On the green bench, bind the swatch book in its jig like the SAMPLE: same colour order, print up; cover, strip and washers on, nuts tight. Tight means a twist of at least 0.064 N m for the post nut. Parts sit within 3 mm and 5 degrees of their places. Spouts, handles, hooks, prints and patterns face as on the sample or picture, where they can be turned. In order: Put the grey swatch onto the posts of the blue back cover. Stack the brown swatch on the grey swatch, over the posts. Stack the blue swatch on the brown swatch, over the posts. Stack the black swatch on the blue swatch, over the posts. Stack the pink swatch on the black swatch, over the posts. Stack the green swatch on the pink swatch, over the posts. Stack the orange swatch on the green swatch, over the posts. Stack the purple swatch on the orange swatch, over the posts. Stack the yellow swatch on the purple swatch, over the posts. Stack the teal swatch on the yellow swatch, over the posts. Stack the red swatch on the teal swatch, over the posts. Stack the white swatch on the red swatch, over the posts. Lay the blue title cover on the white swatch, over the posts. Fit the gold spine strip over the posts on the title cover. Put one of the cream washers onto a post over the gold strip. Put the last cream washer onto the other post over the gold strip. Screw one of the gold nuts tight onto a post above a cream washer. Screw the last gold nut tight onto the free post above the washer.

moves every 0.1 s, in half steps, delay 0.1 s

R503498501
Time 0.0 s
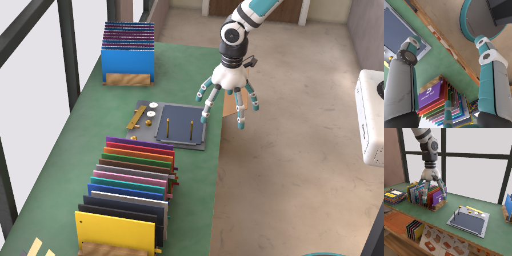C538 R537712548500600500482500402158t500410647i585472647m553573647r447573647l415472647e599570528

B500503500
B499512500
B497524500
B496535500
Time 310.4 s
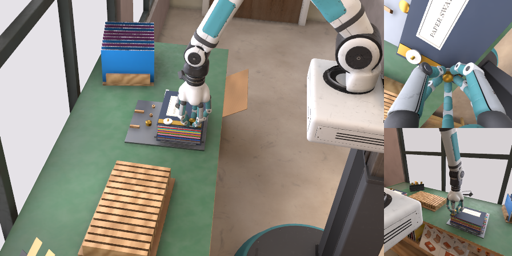C538 R514746577500600500587500451022t500481646i519494646m512515647r489515647l481494646e562594565

R501498502500586500500t500501499i498501499m498498498r502497498l502501499
R501498502500600500500t500504497i494502496m495494495r504493495l507502496
R503498501500604500500t500508495i489503493m492490492r507489492l511504493
R503498501500606500500l512504493
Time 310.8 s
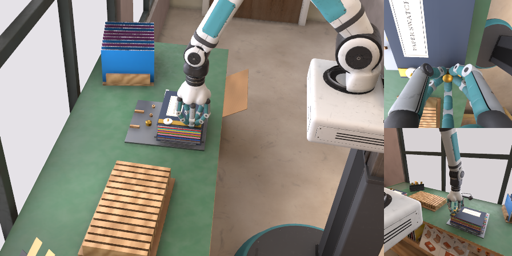C538 R514746577500600500544500410018t500483646i516495646m510513646r491514646l483495646e562594565

R503496501500606500500
R501496502500606500500i491503495
R501496502500606500500
R503496501500606500500m492492494l511503494
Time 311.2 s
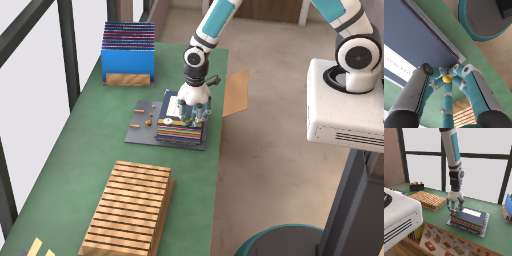C538 R514746577500600500467500406016t500483645i515495645m510512645r491513646l484495645e562595565

R503496501500604500500
R503496501500604500500
R503496501500606500500
R503496501500606500500
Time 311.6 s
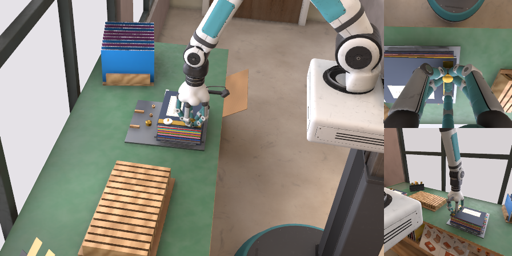C538 R514746577500600500410500457016t500483645i515495645m510512645r491513646l484494645e562595565

R503496501500606500500
R503496501499606498500
R503496501499606498500
R503498501500606500500
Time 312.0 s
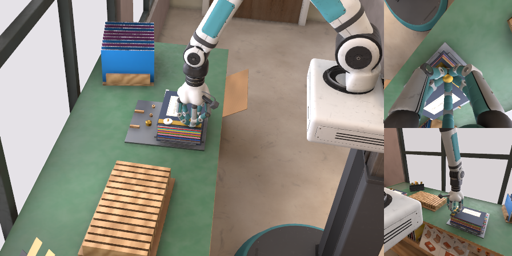C538 R514746577500600500406500535016t500483645i515495645m510512645r491513646l484494645e562595565

R503498501500606500500
R503496501500604500500
R503496501500604500500
R503496501500606500500
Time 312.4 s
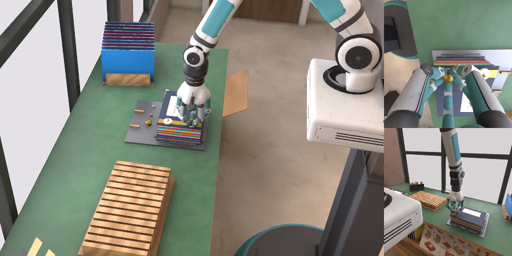C538 R514747577500600500459500591016t500483645i515495645m510512645r491513646l484494645e562595565

R503496501500606500500m491493494r506489493l511504493
R503498501500606500500
R502498499500606500500
R502496499500606500500
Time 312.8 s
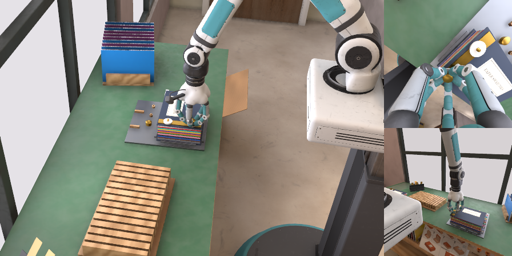C538 R514747577500600500536500593016t500483645i515495645m510513645r491513646l484494645e562595565

R503496501500606500500
R503498501500606500500
R502498499500598500500i492503496
R502496499500584500500
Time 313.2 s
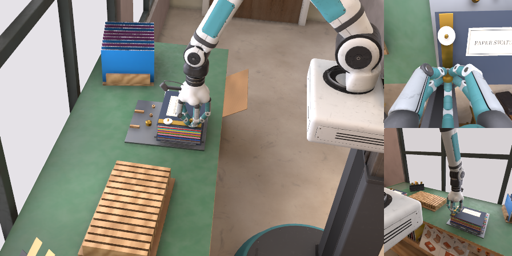C538 R514747577500600500592500539016t500484645i515495645m509513645r491513646l484495645e562595566

R503496501500558500500
R503496501500526500500
Rt500506497i494502497m493494496r505491495l510504495
Rt500505498i496501498m494495497r504493496l508503496
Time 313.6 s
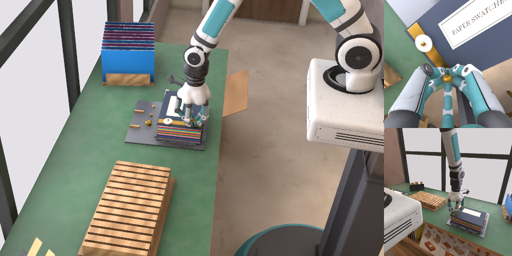C538 R514747577500600500600500496016t500484645i515495645m510513645r491513646l484494645e562595565

hold
hold
Ri495501498
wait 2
R503496501500502500500t500504498i497501498m496497497r503495497l506502497
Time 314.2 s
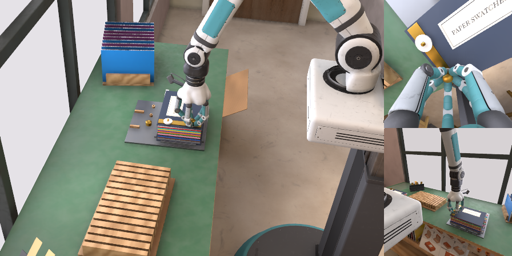C538 R514747577500600500600500497016t500483646i516495645m510513646r491513646l484494645e562595565

R503496501500498500500t500501499i499500499m499499499r501498499l502501499
R503496501500470500500t500499500i501500500m500501500r500501500l499500500
R503496501500438500500m500501500
R503496501500414500500t500499500i501500500m501501500r500501500l499500500
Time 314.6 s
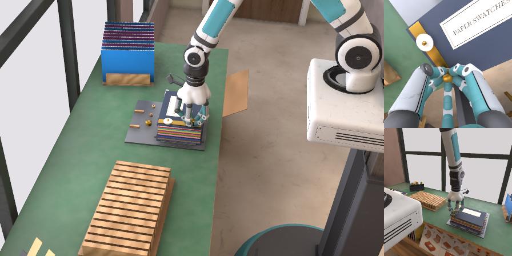C538 R514746577500600500600500505018t500482646i517495646m510514646r490513646l483494646e562595565

R501498502501402502500i501499500m501501500r499501500
R501498502501398502500t500497500i503498500m502503500r498503500l497499500
R503498501500396500500t500496500m502503500r498503500l497499500
R503498501499396498500m502503500r498503500l497499500
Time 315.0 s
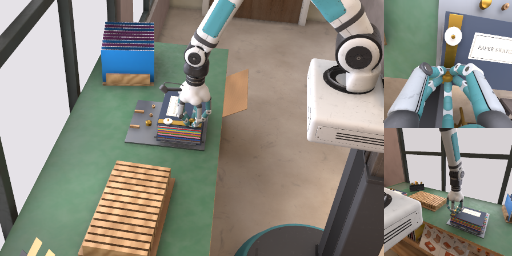C538 R514746577499600500573500568022t500480646i518494646m511515646r489515646l481494646e562594565

R503500501500398500500i502499500m502503500r498503500
R502500499498398501500t500499500
R502498499498396501500i502499500l499500500
R501498502500396500500i502500501m501501501l499500501
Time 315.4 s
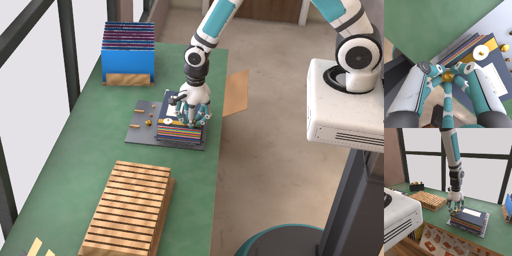C538 R514746577500600500494500600030t500477646i521493646m513519646r486519646l479493646e562594565

R503498501500398500500
R503498501500398500500
R503498501500396500500t500499500
R501498502500396500500
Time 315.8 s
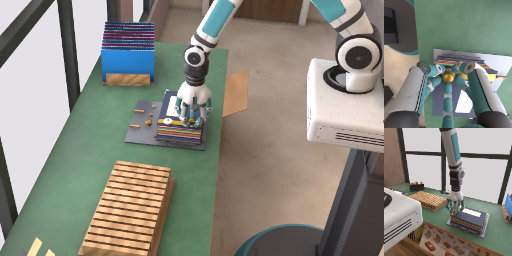C538 R514746577500600500433500574031t500477646i523493647m514520647r486519646l478493647e562595565

R501498502500396500500
R503498501500398500500
R503498501500398500500
R503498501500396500500
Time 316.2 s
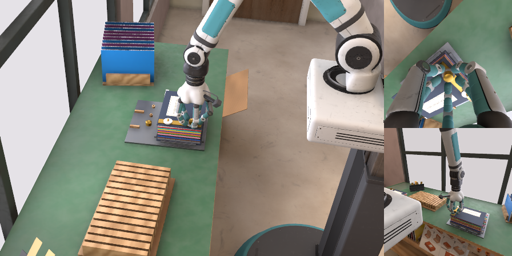C538 R514746577500600500400500506032t500476646i523493647m514520647r486519646l478493647e562595565

R500498500500396500500
R502500499500398500500
R503500501500398500500
R503498501500396500500
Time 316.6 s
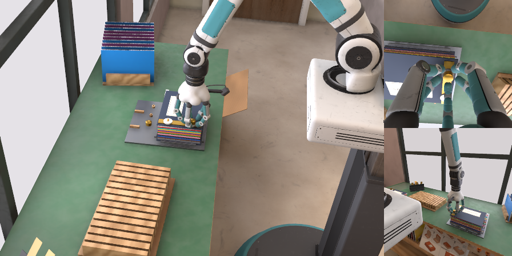C538 R514746577500600500425500434032t500476646i523493647m514520647r486519646l478493647e562595565

R503498501500396500500
R503498501500396500500
R503498501500398500500
R501498502500398500500
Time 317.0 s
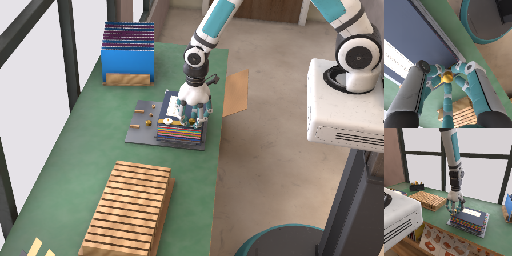C538 R514746577500600501493501400032t500476646i523493647m514520647r486519646l478493647e562595565

R501498502500396500500
R503498501500404500500
R503498501500418500500
R503498501500444500500
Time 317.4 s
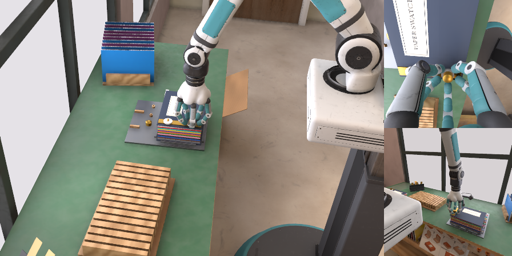C538 R514746577500600501569501427032t500476646i523493647m514520647r486519646l478493647e562594565

R503498501500474500500
hold
hold
hold
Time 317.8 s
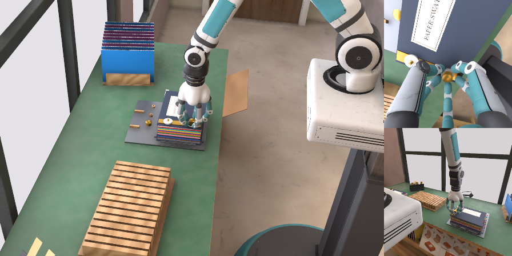C538 R514746577500600501581500441032t500476646i523493647m514520647r486519646l478493647e562594565

hold
R500500500
hold
R503500501
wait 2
Rm499499500l501500500
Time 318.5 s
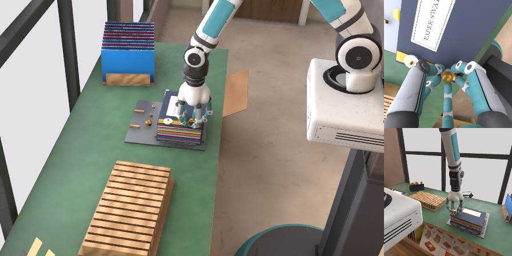C538 R514747577500600501581501441032t500476646i523493647m514520647r486519646l478493647e562595565

R503498501498502501500t500503500i496501500m497496500r502498500l504501500
R503498501498504501500t500504500i495501500m497495500r503497500l505502500
R501498502500508500500t500504501i495501500m497495500l505502500
R500498500500516500500t500504500i495501499m497496499r502496500l505502499
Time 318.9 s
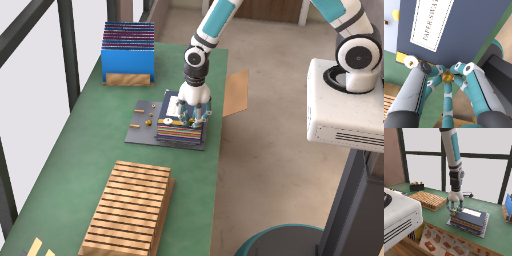C538 R514746577500600500580500439026t500479646i520494647m512516647r488517646l481494647e562595565

R502498499500538500500t500505500i495501500r502496500
R503500501500562500500t500501499i498501499r500499499
R503500501500584500500t500504498i494502497m495493496r504495497l508502496
R503498501500598500500t500508495i488504492m491488492r507491493l514504492
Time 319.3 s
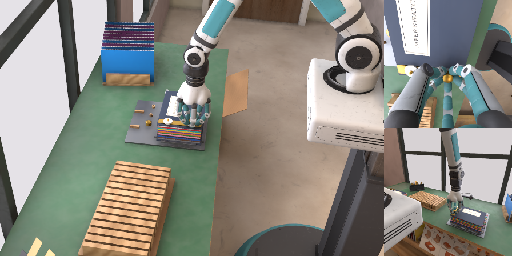C538 R514747577500600500554500416020t500482646i516494646m511514647r489514646l483495647e562595565

R503498501500606500500t500511494i485506490m488485489r509487491l518505489
R503498501500608500500
R503498501500606500500
R501498502500606500500
